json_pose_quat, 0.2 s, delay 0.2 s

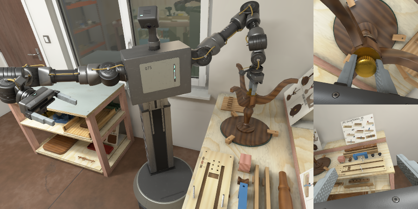R 446 -441 550, 50 80 -34, 84 -55 -3, 110. L 224 520 294, 0 0 -100, -96 29 0, 33. Base. Camera 1100 -264 907, -83 19 -53, 28 96 -9
{"right": {"position": [0.446, -0.441, 0.550], "rotation": [0.286, -0.723, -0.381, -0.500], "gripper": 0.110}, "left": {"position": [0.224, 0.520, 0.294], "rotation": [0.001, 0.597, -0.802, 0.000], "gripper": 0.033}, "base": [0.000, 0.000, 0.000]}

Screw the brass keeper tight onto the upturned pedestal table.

{"left": {"position": [0.225, 0.520, 0.294], "gripper": 0.043}}
